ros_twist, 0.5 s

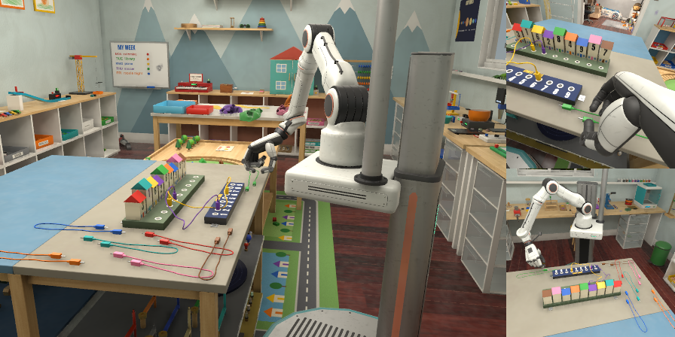R 480 -259 811, -12 43 -90, 96 29 1, 8, tips 25 45 155, 25 88 157, 9 62 105, -14 57 94, -31 55 85. Base. Camera -274 1303 1338, 43 -86 -28, -89 -45 2

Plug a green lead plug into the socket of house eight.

twist: {linear: {x: 0.006, y: -0.015, z: -0.045}, angular: {x: 0.04, y: 0.03, z: 0.22}}
gripper: {position: 0.008}
thumb: {thumb_x: 0.000, thumb_y: 0.000, thumb_z: 0.000}
index: {index_x: 0.000, index_y: 0.000, index_z: 0.000}
middle: {middle_x: 0.000, middle_y: 0.000, middle_z: 0.000}
ring: {ring_x: 0.000, ring_y: 0.000, ring_z: 0.000}
little: {little_x: 0.000, little_y: 0.000, little_z: 0.000}
cmd_vel: {linear: {x: 0.000, y: 0.000}, angular: {z: 0.000}}
